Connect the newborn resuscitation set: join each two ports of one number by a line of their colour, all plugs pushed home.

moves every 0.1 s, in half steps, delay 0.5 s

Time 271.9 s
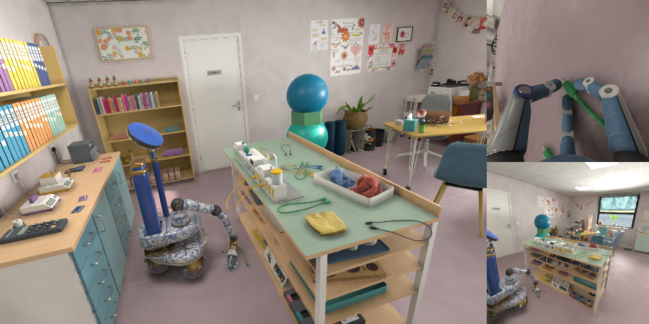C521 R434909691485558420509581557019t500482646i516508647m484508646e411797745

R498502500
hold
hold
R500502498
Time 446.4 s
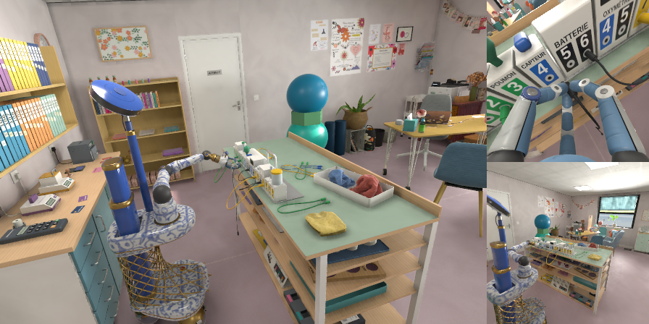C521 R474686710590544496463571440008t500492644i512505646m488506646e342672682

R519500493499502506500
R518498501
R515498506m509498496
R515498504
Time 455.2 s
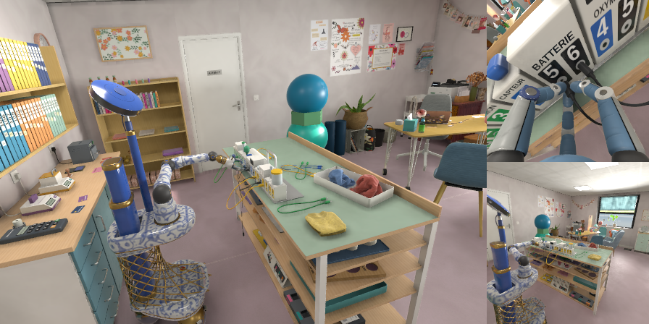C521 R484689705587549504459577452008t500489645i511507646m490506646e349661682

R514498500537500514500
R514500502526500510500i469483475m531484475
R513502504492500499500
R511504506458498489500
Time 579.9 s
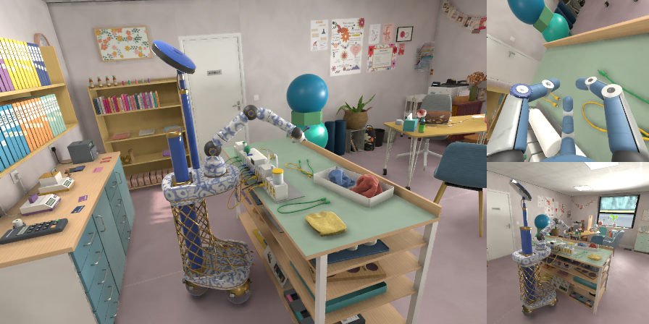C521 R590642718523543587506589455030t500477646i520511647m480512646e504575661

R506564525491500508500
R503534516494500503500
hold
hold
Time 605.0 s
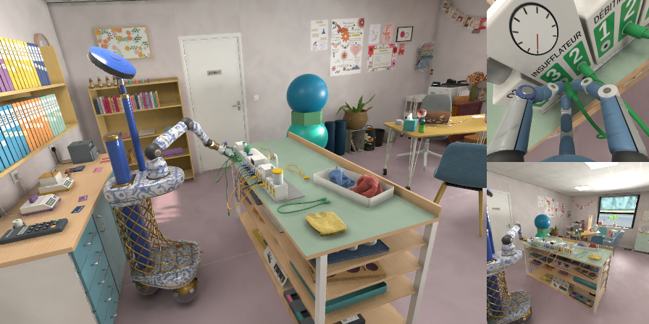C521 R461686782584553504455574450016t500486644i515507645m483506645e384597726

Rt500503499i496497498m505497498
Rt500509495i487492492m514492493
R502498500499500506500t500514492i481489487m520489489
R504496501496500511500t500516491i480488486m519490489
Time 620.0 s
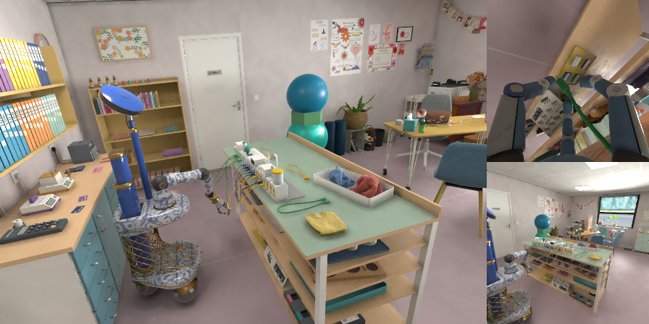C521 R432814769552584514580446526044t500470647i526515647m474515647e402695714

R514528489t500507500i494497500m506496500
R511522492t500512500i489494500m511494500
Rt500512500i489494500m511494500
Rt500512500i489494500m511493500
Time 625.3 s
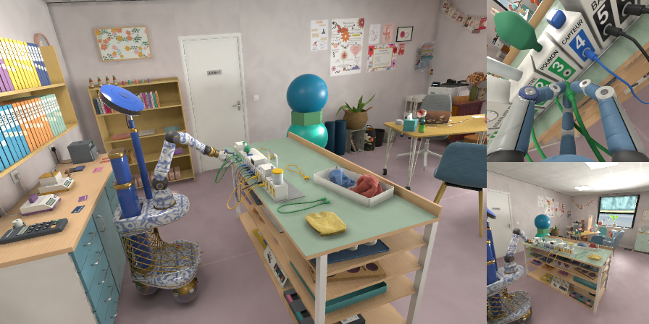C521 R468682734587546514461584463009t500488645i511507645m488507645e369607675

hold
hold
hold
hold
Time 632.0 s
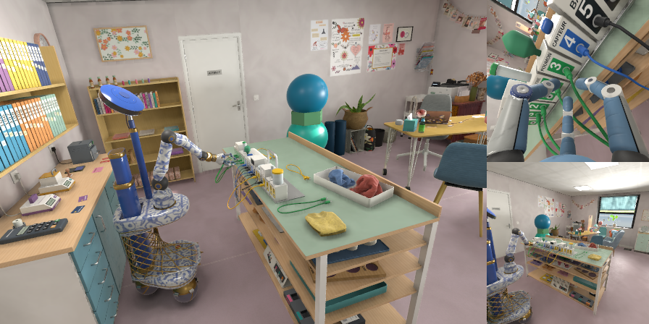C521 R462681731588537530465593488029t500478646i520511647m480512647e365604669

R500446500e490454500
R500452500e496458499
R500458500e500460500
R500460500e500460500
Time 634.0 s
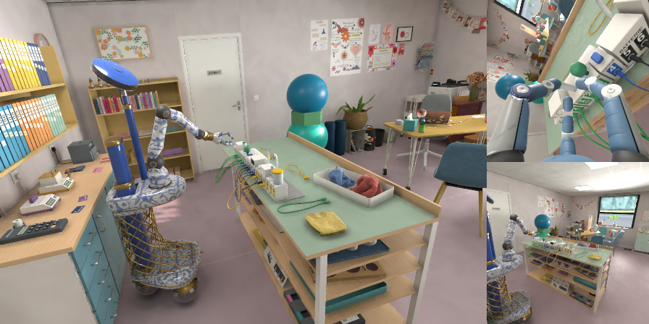C521 R462638731588537530465593488029t500478646i520511647m480512647e363563668

R500478500e510472500
R500488500e506486501
hold
hold
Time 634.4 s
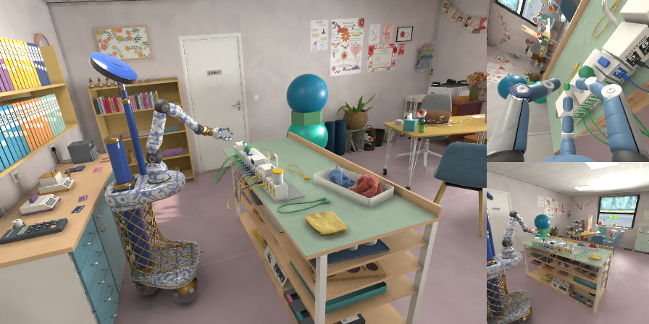C521 R462629731588537530465593488029t500478646i520511647m480512647e363553668

hold
hold
R511502478503510506500t500499501i501500500m499500500
R521504456504522513500
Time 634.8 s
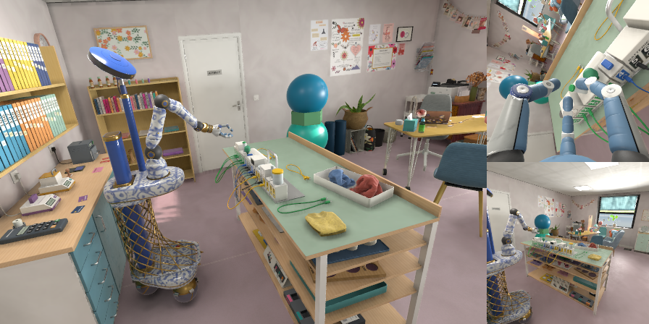C521 R462624731588537530465593488029t500478646i520511647m480512647e365547668

R528506439505530519500t500499500
R533508430506538521500
R537510427506542521500
R538512425506544521500
R538512423505544519500
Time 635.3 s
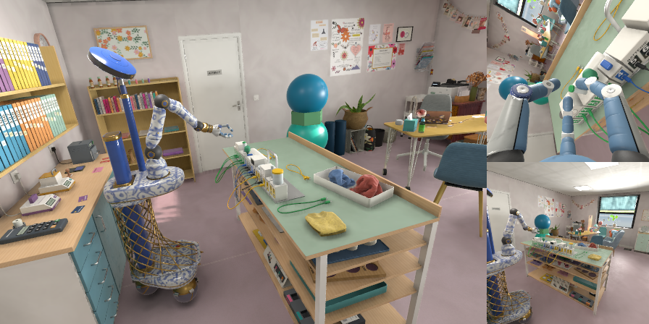C521 R463624729588538527463593490030t500477646i520511647m480512647e365547668

R536512425505546517500
R538512425505546515500
R538512425502546514500
R538512423502548512500
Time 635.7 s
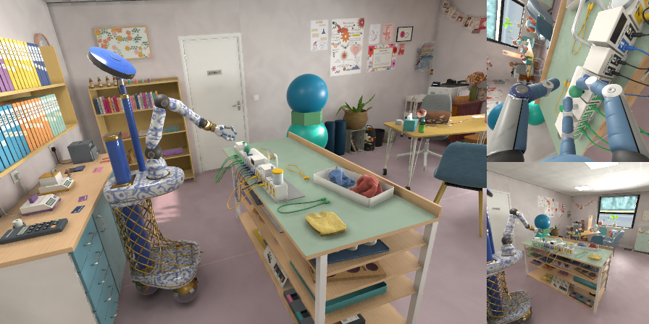C521 R469626716587549509451587503031t500477647i521511647m479512647e365547669

R538512425502548510500
R540512424499548508500
R540512424497548507500
R540512422495548505500e567554501
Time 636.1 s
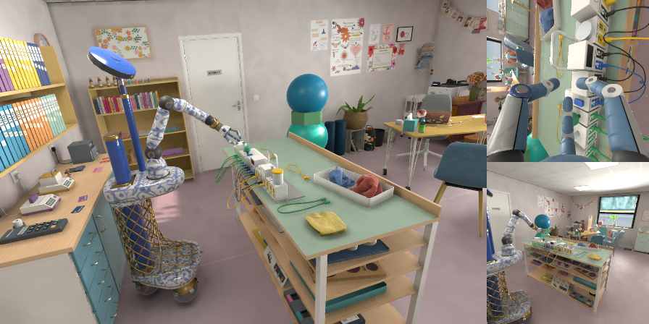C521 R477629699578561483444579525031t500476646i521511647m479512647e373550668

R538512425494546503500
R540514422494546501500
R539512429492544501500
R531510442492536499500
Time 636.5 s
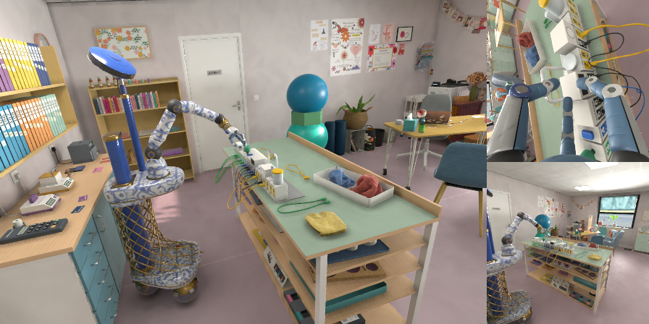C521 R486632679559568456451573548031t500476646i521511647m479512647e385558669

R522506460494526499500
R511500478496514499500
hold
hold
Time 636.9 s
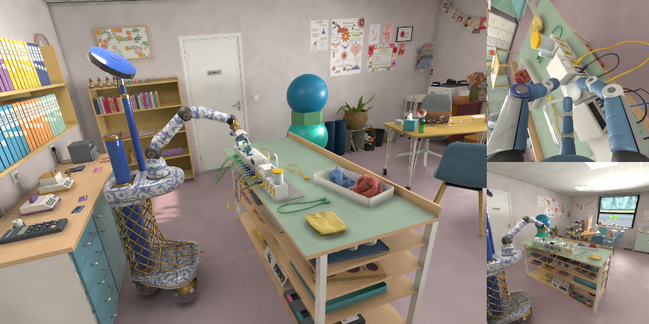C521 R494635662536569437468573561031t500476646i521511647m479512647e400571670

hold
hold
R500500500 B502500500
B506499500
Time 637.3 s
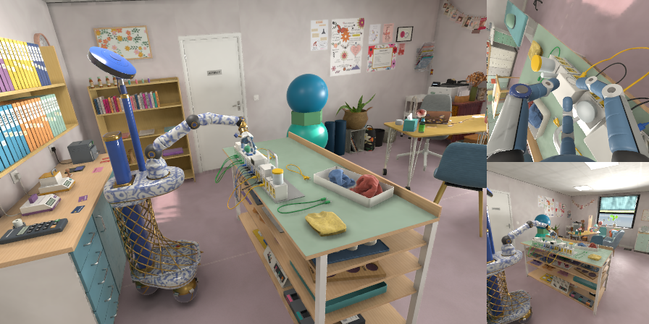C521 R499637652521566428480575563031t500476646i521511647m479512647e409584672

B511499500
B515499500
B518499500
B522498500
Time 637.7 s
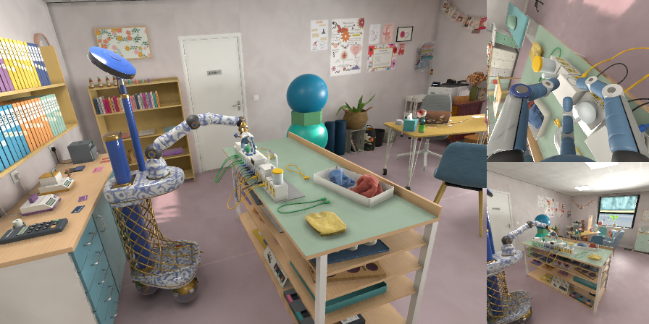C521 R499637652522566428480575563031t500476646i521511647m479512647e409584672

B526497500
B529497500
B532497500
B535497500
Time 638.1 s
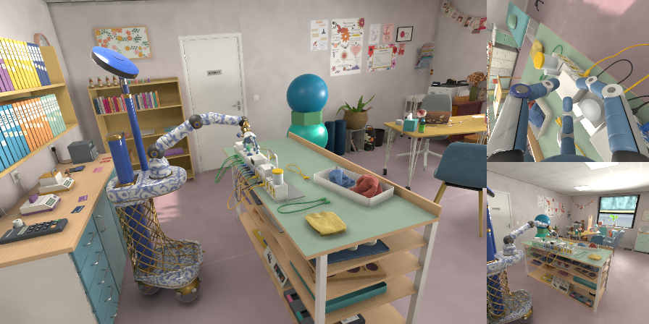C521 R504637652522566428480575563031t500476646i521511647m479512647e413584673

B537497500
B539497500
B540497500
B542496501
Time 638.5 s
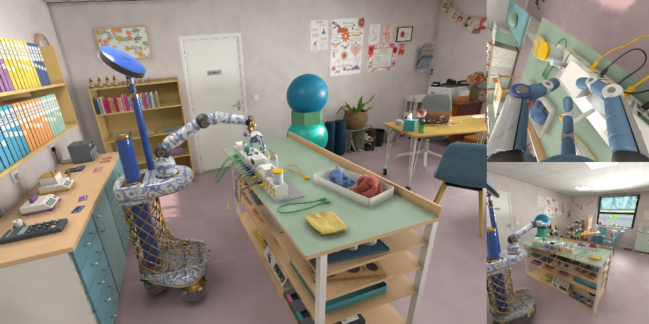C521 R516637654522566428480575563031t500476646i521511647m479512647e424584675

B543496501
B543496500
B542497500
B541497500
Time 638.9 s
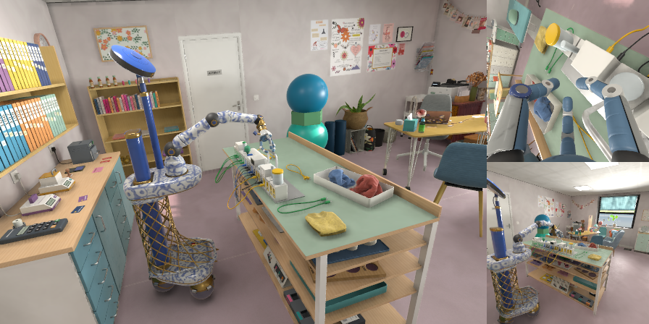C521 R532637657522566428480575563031t500476646i521511647m479512647e440584677

B541496500
B540496500
B537497500
B535497500
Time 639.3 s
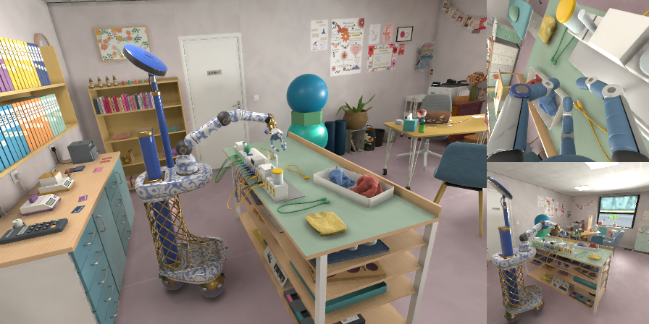C521 R551637660522566428480575563031t500476646i521511647m479512647e459584680

B533497500
B530497500
B526498500
B522498500
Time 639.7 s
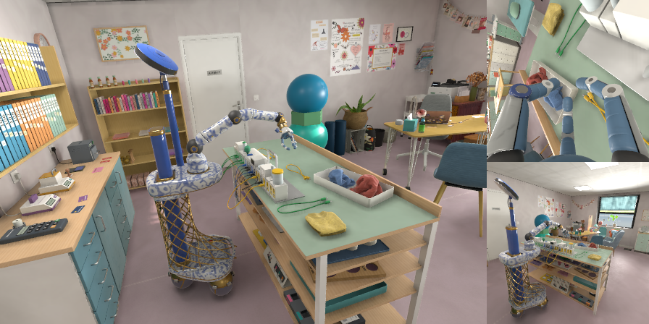C521 R569637663522566428480575563031t500476646i521511647m479512647e477584683

B519498500
B516499500
B511499500
B507500500
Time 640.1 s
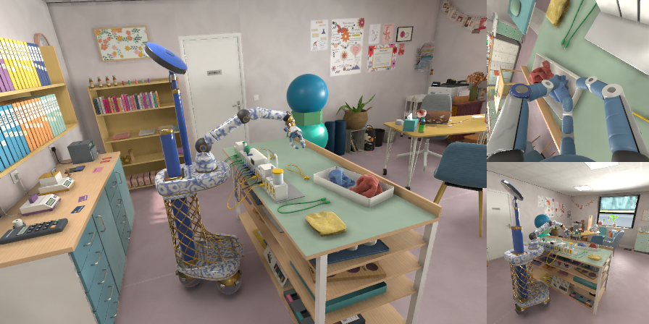C521 R583637665522566428480575563031t500476646i521511647m479512647e491584686

hold
hold
hold
hold
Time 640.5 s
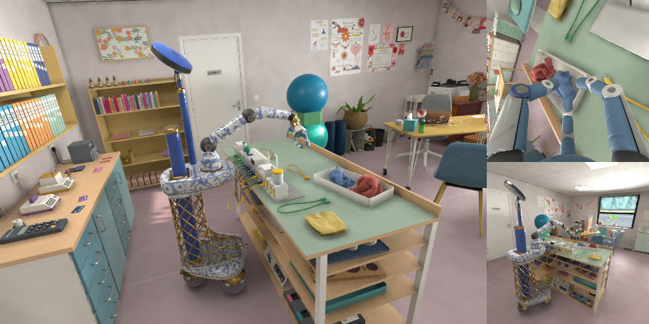C521 R590637667522566428480575563031t500476646i521511647m479512647e500584687

hold
hold
hold
R497524507
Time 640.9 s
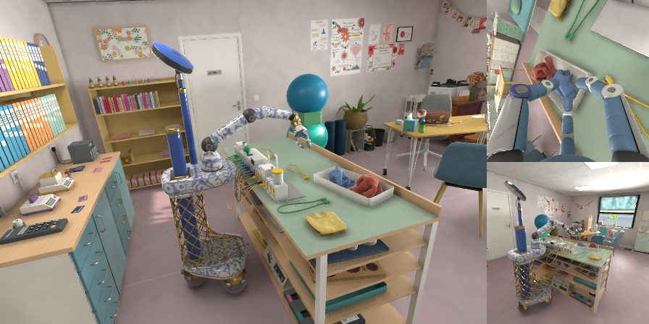C521 R591637667522566428480575563031t500476646i521511647m479512647e501584688

R494550515
R493578521500498500500
R492598526
R492610526500498500500
R491612522500496500500
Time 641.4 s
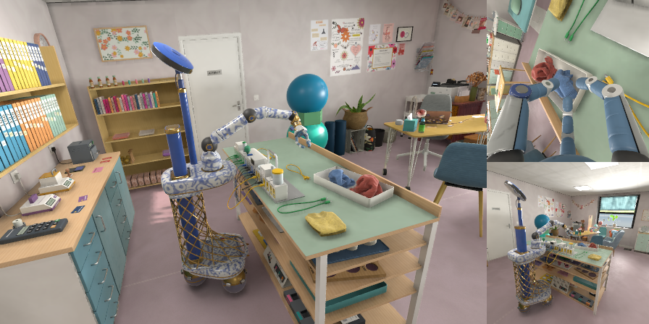C521 R591638667522566428480575563031t500476646i521511647m479512647e501584688

R495610517
R497604509
R500580500e514544502
R501552494500498500500e511530492
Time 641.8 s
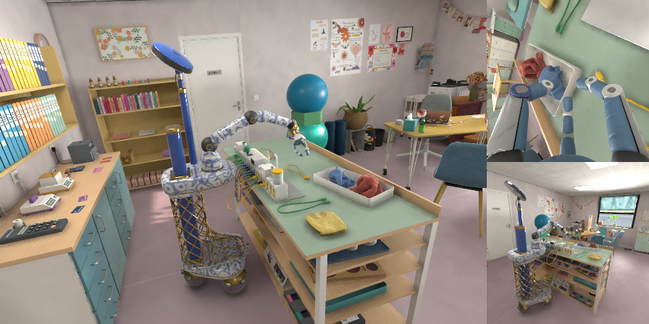C521 R590653671523566428480575563031t500476646i521511647m479512647e503588690

R501526494
hold
hold
hold
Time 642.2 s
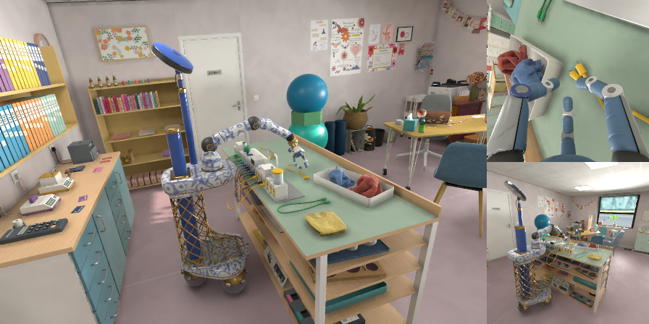C521 R588680675523566428479575562031t500476646i521511647m479512647e507599694

hold
R513504480500494500500
R524510462500488500500
R525516457502486502500
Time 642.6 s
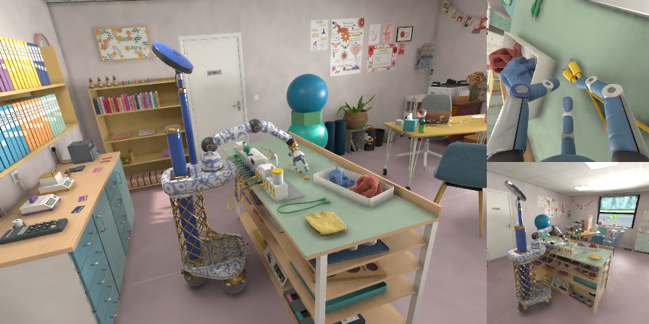C521 R589685674524566428478576562031t500476646i521511647m479512647e509603693

R521516466502488500500
R511518480
R501516494
R493510495
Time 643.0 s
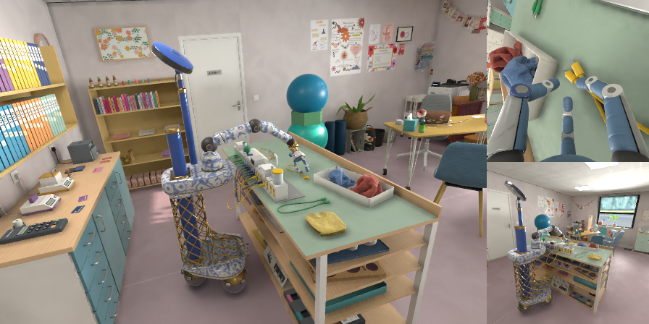C521 R591685671526566429477576561031t500476646i521511647m479512647e509603692

R485504492i500502500
R480502491
R482502491i502505502
R491508495i503506502
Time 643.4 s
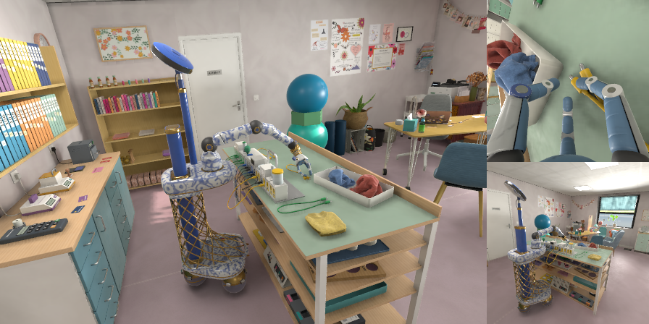C521 R594689665530566431473575560031t500476646i521511647m479512647e510604688

R502514500
R509520503i505508503
R511522504t500503500i501507503m503499500
R507520503t500508500i496505504m508496500
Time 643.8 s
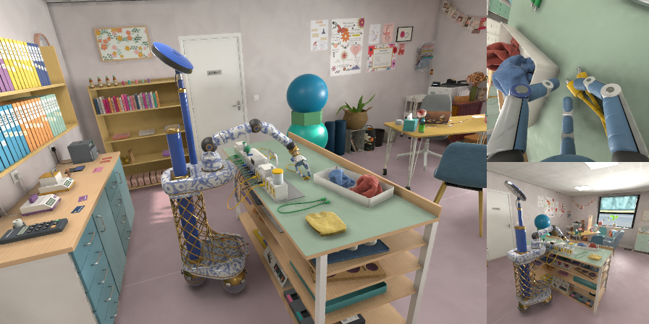C521 R591690664531566432473575560029t500476646i518508645m479512647e509602687

R504518499t500505500i500509504m504498500
Rt500503498i498509502m506497497
R500512500t500503497i497509501m508496495
Rt500503498
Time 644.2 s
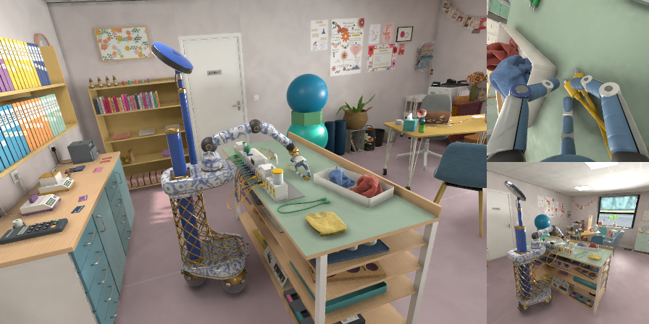C521 R591692664530566431473575560027t500476646i517502643m479512647e510603687

R500512500t500504499i496508502m509497497
hold
R498512500m507499498
Rt500499501i501511504m504502499
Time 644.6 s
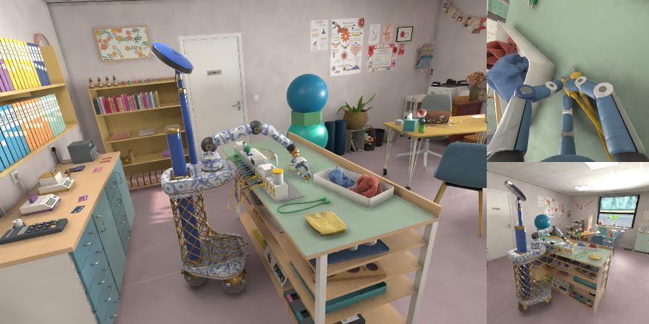C521 R592693664530566431473575560016t500483645i512496641m483508646e510605688

Rt500498501i502512505m503503500
hold
Rt500502499i499511503m507499497
Rt500503499i498510503m508498497
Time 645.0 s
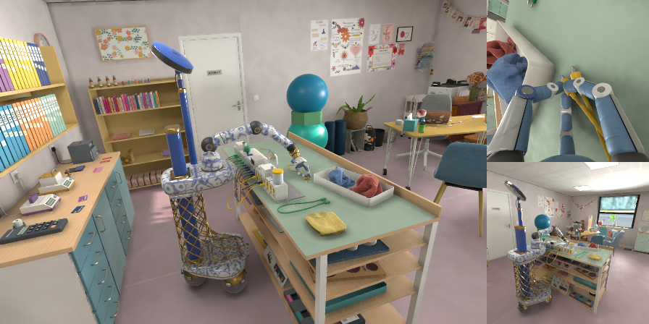C521 R592694664531566431473575560011t500486644i510495640m485505645e510605688

Rt500504499i497510503m509498497
hold
Rt500499500i501512504m505501499
Rt500499500m504502499
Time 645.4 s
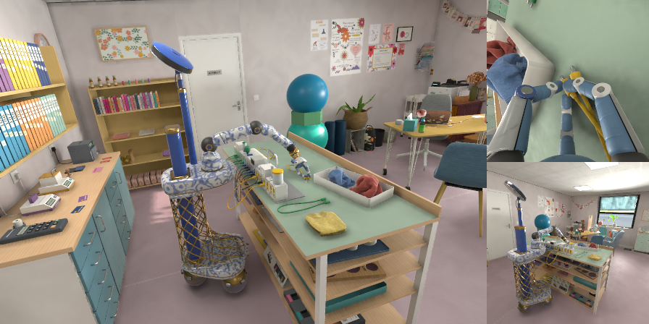C521 R592694664531566431473575560013t500484645i510494640m484506646e510605688

R500510498i502512504
Rt500501500i501512504m505501498
R500510498500500500500t500504498i498510502m509498496
hold
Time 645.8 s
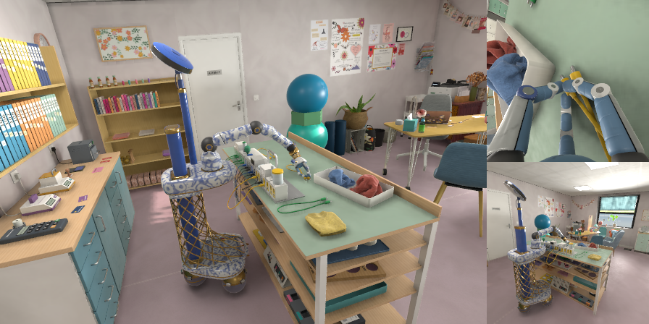C521 R592694664531566431473575560011t500486645i509494641m485505646e510605688

Rt500502499i499510503m507499497
Rt500500501i501512505m504501499
hold
hold
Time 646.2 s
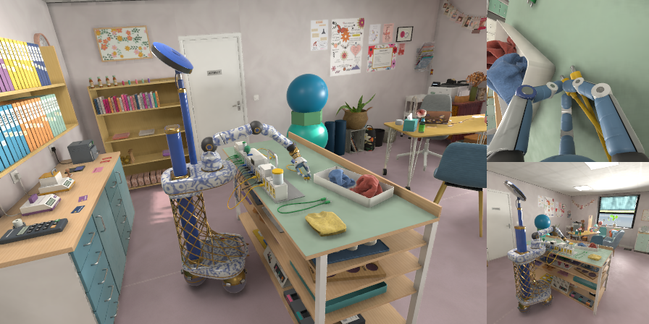C521 R592694664531566431473575560012t500485645i509494640m485506646e510605688

hold
Rt500503499i498510503m507500498
Rt500504498i497509502m509499497
Rt500500499i501512504m504501499
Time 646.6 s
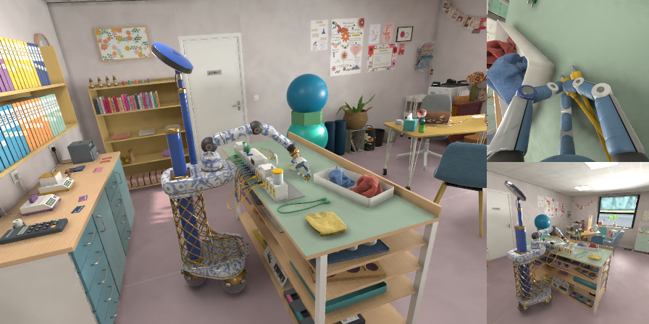C521 R592694664531566431473575560011t500485645i509494640m485505645e510605688

hold
hold
Rt500501500
Rt500501500m505501499
hold
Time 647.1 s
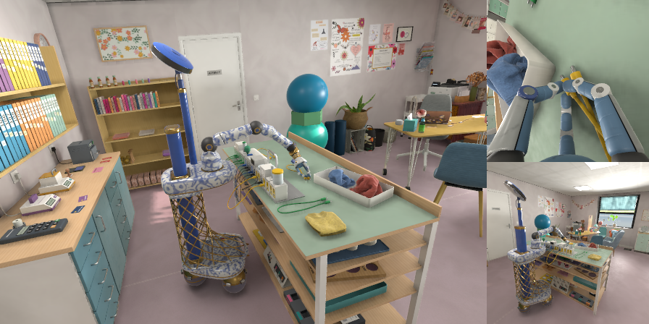C521 R592694664531566431473575560010t500486645i509494641m485505646e510605688

hold
hold
hold
hold
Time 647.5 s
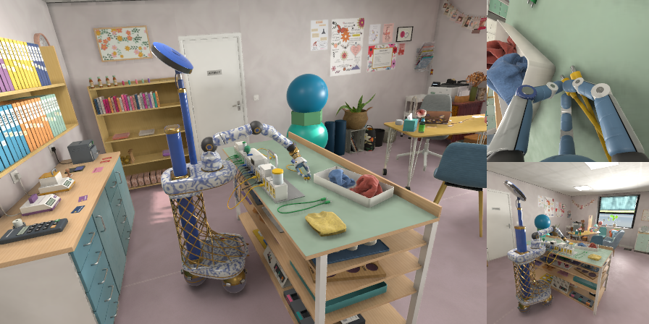C521 R592694664530566431473575560012t500485645i509494641m485505646e510605688

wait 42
R500494498
R500478498504502501500
R497476496517508503500t500504498i496506500m509497495
R495482493530516507500t500514493i484494491m519490488
R492488491538520510500t500522487i475486480m526485479
R494490491540522510500t500495504i505504505m494504505
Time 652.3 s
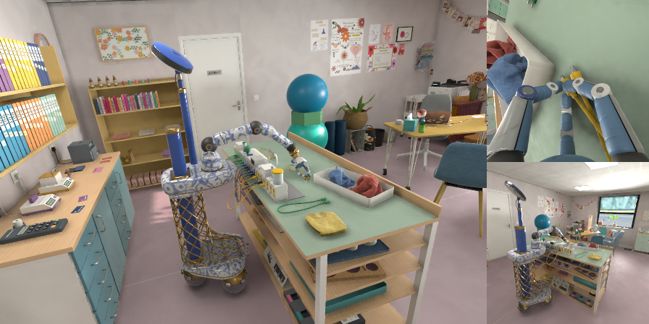C521 R592694664531566431473575560012t500485645i509494641m485506646e510605688

R494492489540522510500t500497504i503503505m496503505
R494492489540522510500i503502504m497502504
R492492489540522510500t500503499i496498498m503498498
R492494489538522510500t500514493i483490488m517490489
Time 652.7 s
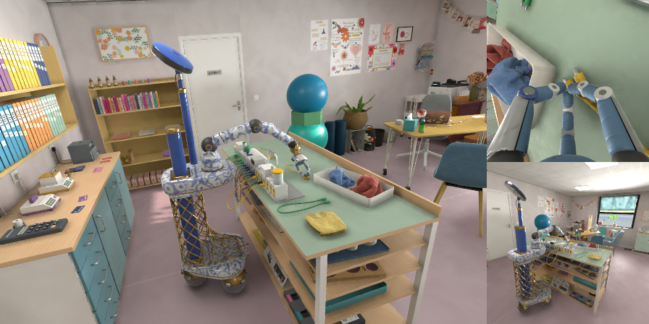C521 R591690664524574438475567570000t500491643i506503642m494503642e510601683

R494502491532518509500t500502499i497498498m503499499
R497508494521512505500t500501500i498498499m502499500
R497514496511506502500t500499500i499500500m500501500
R498516498t500501499m501500499
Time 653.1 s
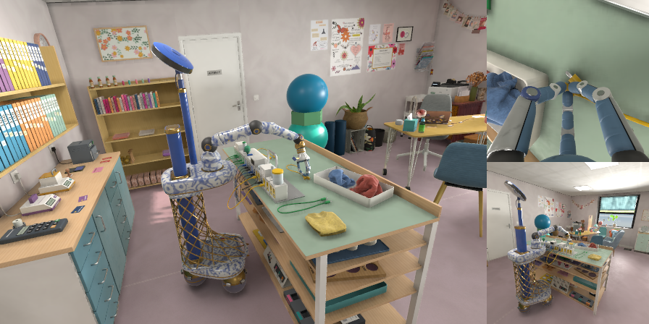C521 R590688663510591460484541590005t500489646i509505646m491505646e510601672

R498516500m502500499
R498512500t500503499i495497498m504498498
R496508499t500504499m505498498
R493506497t500501500i498500500m502500500
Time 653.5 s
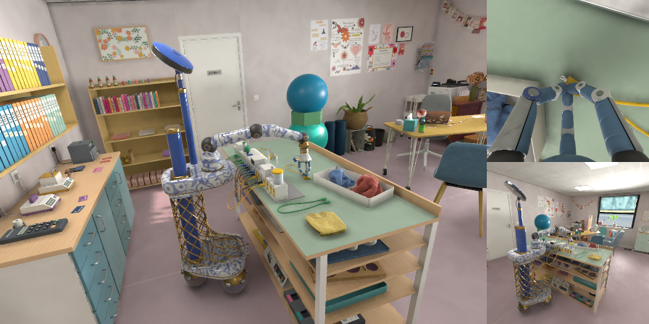C521 R589688661501598481495519598000t500491645i506503645m493503645e510606665

R487506496500502500500
R479508497
R473506496500504502500t500502499e489476480
R469506495500506502500e488476478
